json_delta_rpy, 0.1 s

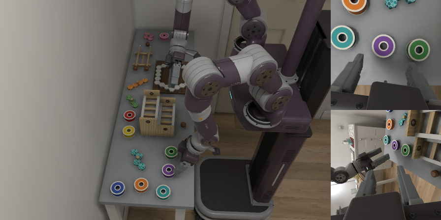R 375 -26 233, 10 87 -48, 25 -49 -84, 40. L 341 257 87, 41 -7 -91, -16 -99 1, 78. Base. Camera 364 894 1106, 3 -66 -75, -100 -4 0

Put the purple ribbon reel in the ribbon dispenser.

{"right": {"position": {"x": -0.2, "y": -0.3, "z": 0.1}}, "base": {"forward": 0.6, "left": 1.9, "turn_left": -0.2}}
